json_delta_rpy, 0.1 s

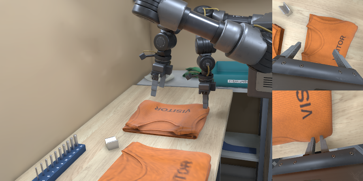R 355 -9 955, 0 0 -100, 20 -98 0, 17. L 492 197 1087, 20 4 -98, 19 -98 0, 108. Base. Camera -75 1183 1470, 54 -78 -32, -84 -54 -8

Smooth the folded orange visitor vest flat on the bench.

{"right": {"position": {"x": -0.7, "y": -1.4, "z": 6.4}, "grip": 0.31}}
